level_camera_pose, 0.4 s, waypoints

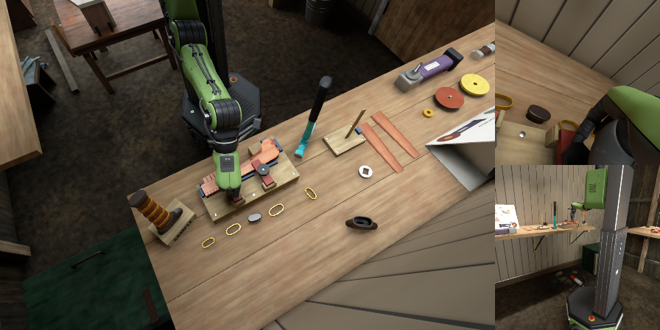R -47 708 270, -7 100 -1, 9 0 -100, 15, tips 2 25 123, 18 65 124, 6 44 65, -10 41 57. Base. Camera 1623, -1 90 43, 100 1 0
R488677318493600499509500400015t500500500i500500500m500500500r500500500 B500500500

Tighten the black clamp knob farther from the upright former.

R487677318518598494470500405000t525534487i502475490m500501498r500501499
